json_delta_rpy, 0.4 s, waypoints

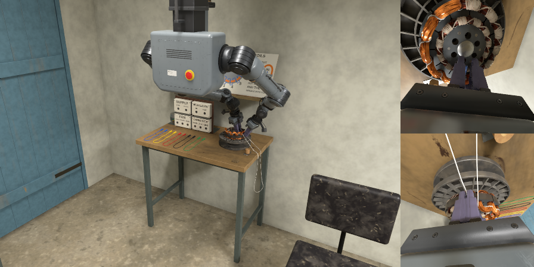R 551 -91 96, 10 50 -86, -98 20 0, 3. L 562 -27 111, 32 -8 -94, 91 -26 33, 14. Base. Camera -1244 -782 869, 80 47 -37, 50 -86 0

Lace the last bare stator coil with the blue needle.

{"right": {"position": {"x": -0.2, "y": -0.1, "z": -0.1}, "grip": 0.00}, "left": {"position": {"x": -0.4, "y": -0.2, "z": 0.0}, "grip": 0.00}, "base": {"forward": -0.1, "left": 0.0, "turn_left": 0.0}}
